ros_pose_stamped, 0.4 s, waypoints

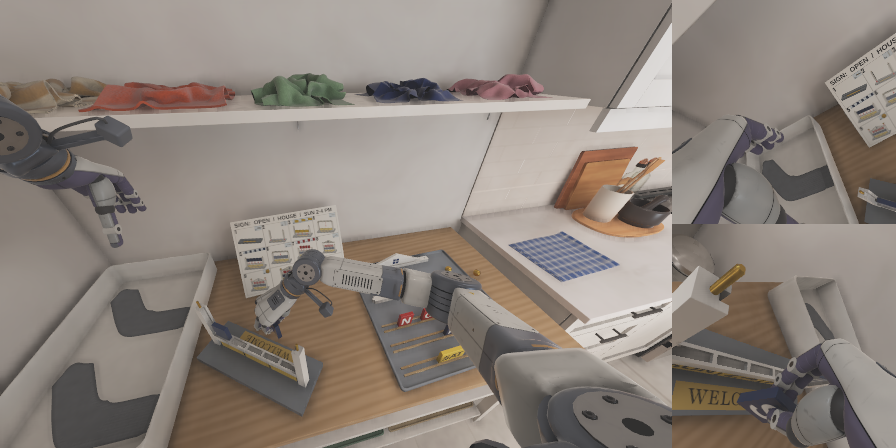R 522 -2 160, 29 10 -95, -31 95 0, 8, tips 15 36 124, 24 58 126, 6 59 125, -10 42 56, -22 42 51. L 592 200 510, 0 0 -100, -100 0 0, 96, tips 15 12 123, 21 -106 124, 4 -106 125, -13 -107 122, -28 -104 102. Base. Head -22 35. Camera 132 -33 745, 76 -30 -57, -37 -93 0
right_pose: {position: {x: 0.5224, y: -0.0017, z: 0.1603}, orientation: {x: -0.155, y: 0.975, z: 0.026, w: 0.155}}
right_gripper: {position: 0.0077}
right_thumb: {thumb_x: 0.0154, thumb_y: 0.0359, thumb_z: 0.1243}
right_index: {index_x: 0.0241, index_y: 0.0581, index_z: 0.1256}
right_middle: {middle_x: 0.0060, middle_y: 0.0589, middle_z: 0.1251}
right_ring: {ring_x: -0.0103, ring_y: 0.0419, ring_z: 0.0561}
right_little: {little_x: -0.0218, little_y: 0.0416, little_z: 0.0509}
left_pose: {position: {x: 0.5919, y: 0.1997, z: 0.5103}, orientation: {x: -0.707, y: 0.707, z: 0.000, w: 0.000}}
left_gripper: {position: 0.0960}
left_thumb: {thumb_x: 0.0151, thumb_y: 0.0120, thumb_z: 0.1231}
left_index: {index_x: 0.0211, index_y: -0.1057, index_z: 0.1242}
left_middle: {middle_x: 0.0040, middle_y: -0.1062, middle_z: 0.1253}
left_ring: {ring_x: -0.0125, ring_y: -0.1069, ring_z: 0.1215}
left_little: {little_x: -0.0281, little_y: -0.1044, little_z: 0.1022}
base: {forward: 0.0000, left: 0.0000, turn_left: 0.000}
head: {pan: -0.377, tilt: 0.612}

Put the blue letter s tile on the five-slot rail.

right_pose: {position: {x: 0.5447, y: 0.0950, z: 0.1504}, orientation: {x: -0.367, y: 0.917, z: 0.059, w: 0.145}}
right_gripper: {position: 0.0000}
right_thumb: {thumb_x: 0.0171, thumb_y: 0.0467, thumb_z: 0.1211}
right_index: {index_x: 0.0231, index_y: 0.0532, index_z: 0.1237}
right_middle: {middle_x: 0.0057, middle_y: 0.0541, middle_z: 0.1233}
right_ring: {ring_x: -0.0101, ring_y: 0.0417, ring_z: 0.0562}
right_little: {little_x: -0.0214, little_y: 0.0416, little_z: 0.0508}
left_pose: {position: {x: 0.5918, y: 0.2001, z: 0.5101}, orientation: {x: -0.708, y: 0.707, z: 0.000, w: 0.000}}
base: {forward: 0.0000, left: 0.0001, turn_left: 0.000}
